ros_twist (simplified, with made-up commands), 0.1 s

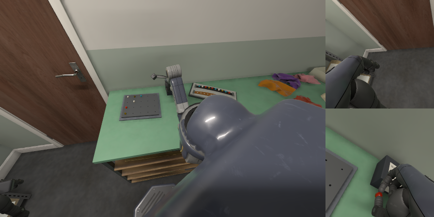R 449 -544 107, 0 0 -100, 67 -74 0, 2, tips 18 34 106, 18 57 108, 7 45 63, -11 43 56, -22 41 51. L 441 220 150, 0 0 -100, -100 0 0, 96, tips 15 12 123, 21 -106 124, 4 -106 125, -13 -107 122, -28 -104 102. Base. Head -50 48. Camera 84 -60 598, 43 -51 -75, -76 -65 0

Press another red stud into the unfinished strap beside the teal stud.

right_twist: {linear: {x: -0.158, y: -0.164, z: 0.002}, angular: {x: 0.02, y: -0.02, z: -0.27}}
right_gripper: {position: 0.000}
right_thumb: {thumb_x: 0.000, thumb_y: 0.000, thumb_z: 0.000}
right_index: {index_x: 0.000, index_y: 0.000, index_z: 0.000}
right_middle: {middle_x: 0.000, middle_y: 0.000, middle_z: 0.000}
right_ring: {ring_x: 0.000, ring_y: 0.000, ring_z: 0.000}
right_little: {little_x: 0.000, little_y: 0.000, little_z: 0.000}
left_twist: {linear: {x: 0.000, y: 0.000, z: 0.000}, angular: {x: 0.00, y: 0.00, z: 0.00}}
left_gripper: {position: 0.096}
left_thumb: {thumb_x: 0.000, thumb_y: 0.000, thumb_z: 0.000}
left_index: {index_x: 0.000, index_y: 0.000, index_z: 0.000}
left_middle: {middle_x: 0.000, middle_y: 0.000, middle_z: 0.000}
left_ring: {ring_x: 0.000, ring_y: 0.000, ring_z: 0.000}
left_little: {little_x: 0.000, little_y: 0.000, little_z: 0.000}
cmd_vel: {linear: {x: 0.000, y: 0.000}, angular: {z: 0.00}}
head: {pan: 0.00, tilt: 0.00}
